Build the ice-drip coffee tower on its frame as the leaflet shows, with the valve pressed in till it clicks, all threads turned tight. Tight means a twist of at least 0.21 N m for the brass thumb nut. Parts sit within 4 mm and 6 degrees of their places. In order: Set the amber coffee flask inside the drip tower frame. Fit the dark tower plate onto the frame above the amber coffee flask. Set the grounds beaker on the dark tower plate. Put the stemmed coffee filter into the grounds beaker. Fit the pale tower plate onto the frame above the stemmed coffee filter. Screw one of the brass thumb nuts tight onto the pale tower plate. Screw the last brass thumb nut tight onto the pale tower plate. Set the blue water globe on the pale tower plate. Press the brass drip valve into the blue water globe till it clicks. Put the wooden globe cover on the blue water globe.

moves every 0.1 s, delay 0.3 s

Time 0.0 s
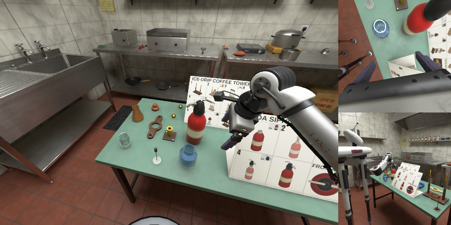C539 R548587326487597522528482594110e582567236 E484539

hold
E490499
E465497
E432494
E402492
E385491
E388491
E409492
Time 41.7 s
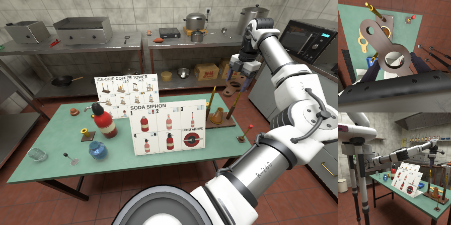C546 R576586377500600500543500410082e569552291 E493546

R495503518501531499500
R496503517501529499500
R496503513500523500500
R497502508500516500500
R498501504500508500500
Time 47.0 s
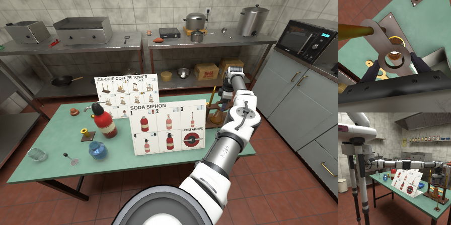C546 R583639398501600499474500403082e555577313 E493546

R500500500500500500516
hold
hold
hold
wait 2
R500495500
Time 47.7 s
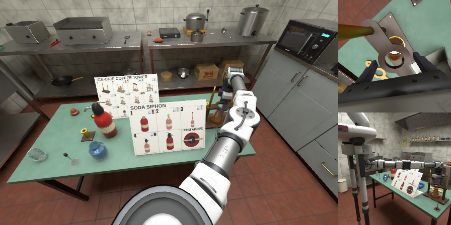C546 R583640398501600499474500403098e554577313 E493546

R500486500
R500477500500500500490
R500472500500499500500
R500465500500496498500
R499456499500492497500
R494446498500488495500
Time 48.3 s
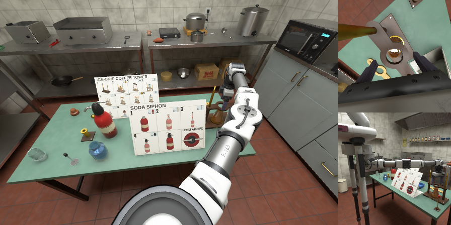C546 R583633398501600499474500403098e555574313 E493546

R486439496500483494500
R473441492500479493500
R459451487501478492500
R445466484502478492500
R436481482503480494500e515485475
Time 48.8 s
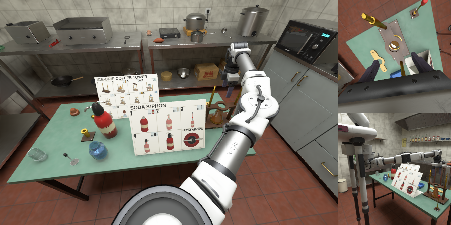C546 R579607397509600501495502400088e556561310 E493546

R430492481503481495500
R428498480503482495500
R427500480503482495500
R427500479503482495500
R427500480503483495500
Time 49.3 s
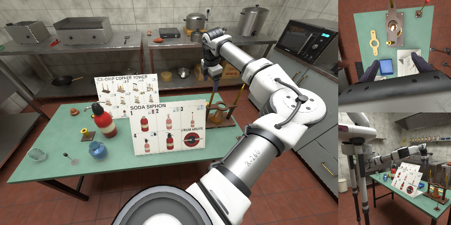C546 R548593388521597512533505406088e564549297 E493546

R427501480504483495500
R426501480504482495500
R427500480503482495500e478494521
R427500480503482495500e475506529
R427500480503483495500e470509532
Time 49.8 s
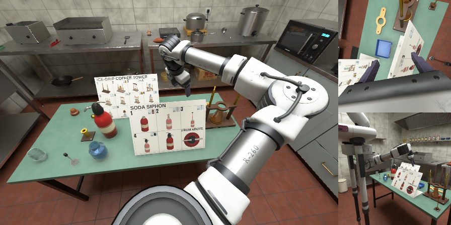C546 R510593378525593526561505421088e560543299 E493546

R427500480504483495500e463500530
R427499479504482495500e457493527
R426499479504482496500
R426500480505483497500
R426499480506483497500
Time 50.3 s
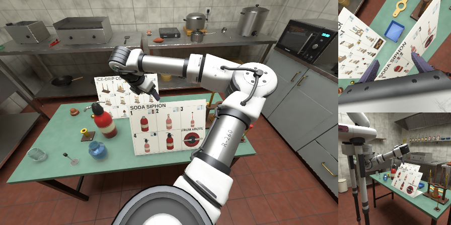C546 R472593367524588540584503445088e545542313 E493546

R426499479506482498500
R426501479506482499500e445513521
R426504479506482499500e444518519
R427510480506481499500e443513512
R428515480507481500500
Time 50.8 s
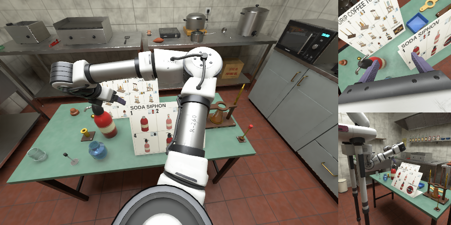C546 R433592357514582555597501474088e518538324 E493546

R429521480507481501500
R431528481507481502500
R434535482507482503500
R436540482507482503500
R438542482506481503500
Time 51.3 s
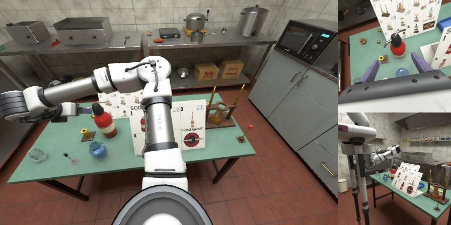C546 R395600347494575566600501508088e488545330 E493546

R438543482506481503500e460523492
R439543483506482504500e458523488
R439543482507482504500e459526486
R440543482507482503500e462531485
R440542482506482503500e465533483
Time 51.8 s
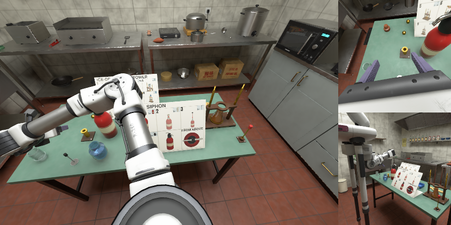C546 R361621337469567568592502540088e463557328 E493546

R445539484505483503500e469531482
R454533486505485503500e473527483
R466524490504489502500
R478516494502493501500
R488508498501496501500
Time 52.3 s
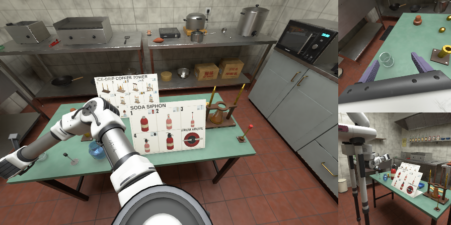C546 R331642327446557561575501566088e443572319 E493546

hold
hold
hold
hold
hold
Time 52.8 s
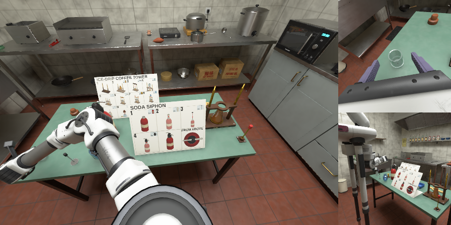C546 R322648325439555558569500572088e436579314 E493546

R500500501
hold
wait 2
R496510504
R491519508
R488526510
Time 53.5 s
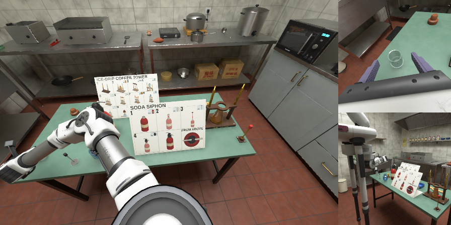C546 R322648325439555558569500572088e436579314 E493546

R486525511
R486522510
R488516510
R490512510
R491509508
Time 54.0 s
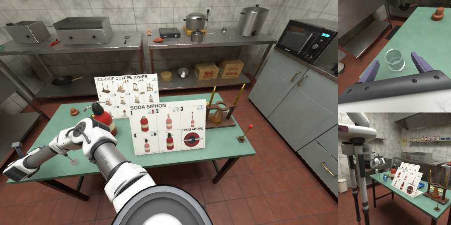C546 R317659330440555558569500572088e433587310 E493546

R495505504
R498501501
hold
hold
R500500500500500500460
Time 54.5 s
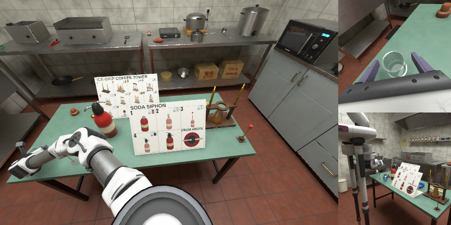C546 R313664334440555558569500572088e429593305 E493546

R500500500500500500460
R500500500500500500460
hold
R500500500500500500460
R500500500500500500460
R500500500500500500460
R500500500500500500490
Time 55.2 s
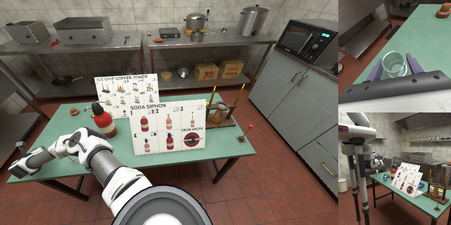C546 R312664334440555558569500572054e429593305 E493546

R501498500500500500490
R502487500500501500490e502487504
R507474502
R523462505500503500500
R541455510500505500500
R550451512500506500500
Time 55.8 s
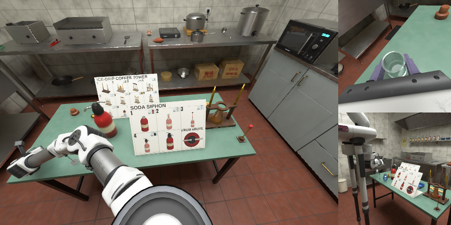C546 R313661334440554558570500572049e429591305 E493546

R553451513500507500500e541457530
R554451512500507500500e541456524
R554451513500507500500e542457519
R554451513499507499500e545458515
R554450513499507500500e546460511
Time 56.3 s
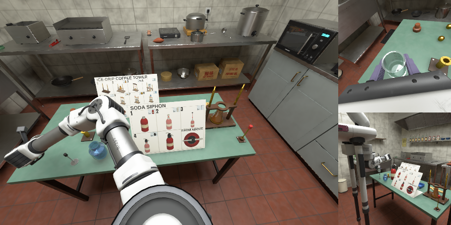C546 R336637338445554564576500565049e446573321 E493546

R554450512500507500500e548461507
R554451512500507500500e550471506
R555452512500508499500e554487508
R556454513500508500500e556496507
R559459514500507500500e558499504
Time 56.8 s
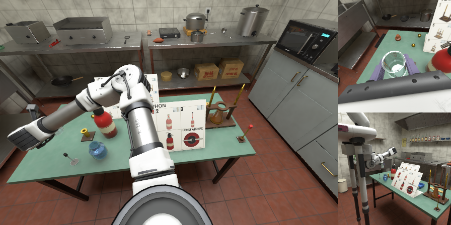C546 R364610344453554570583500556049e470551328 E493546

R563464514500507500500e560502501
R567471515500508500500e562500496
R569478516500508500500e564496489
R571486516500507500500e567496482
R573492516500507500500e568500477
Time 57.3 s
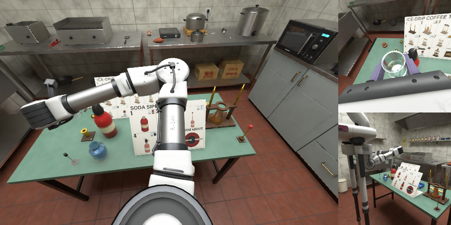C546 R395589351462554575589500545049e500547331 E493546

R574497517500507500500e568505472
R574499517499507500500e566507466
R573500516499507500500
R573500515500507500500
R574500515500507500500
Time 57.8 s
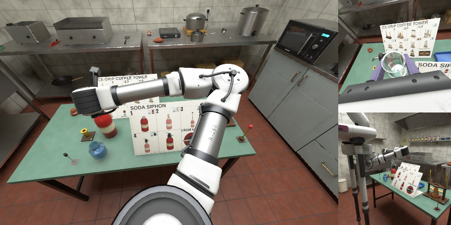C546 R433584358472554579594500534049e535547321 E493546

R574500516500507500500e549514447
R573500516500507499500e543511445
R573500515500507500500e537513444
R573500515500507500500e531514445
R573500515500507500500e524515449
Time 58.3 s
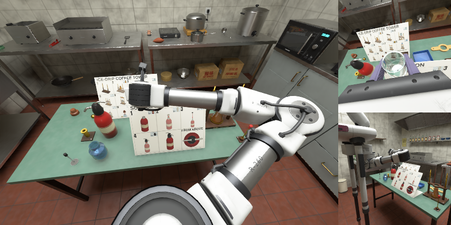C546 R467584365481555581597501523049e566554297 E493546

R573500515500507500500e518513453
R573500515500507500500e514512457
R573500515500507499500e510509463
R573500515500507500500e507508468
R573500514500507500500e505505472
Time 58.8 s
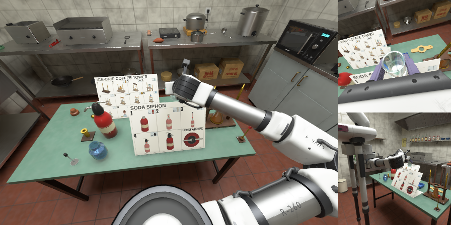C546 R510584374492555583600501509049e581561269 E493546

R573500514500507500500
R573503514500507499500
R572508514500507499500
R567520513501508500500e502515493
R560533511501509500500e501518499
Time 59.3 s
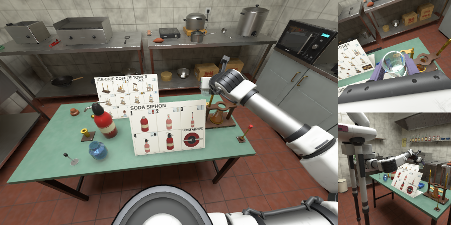C546 R548584381502555583600500497049e584565253 E493546

R545549508500509500500
R529558505500508499500
R514556503500506499500
R505547501500505500500
R500531500
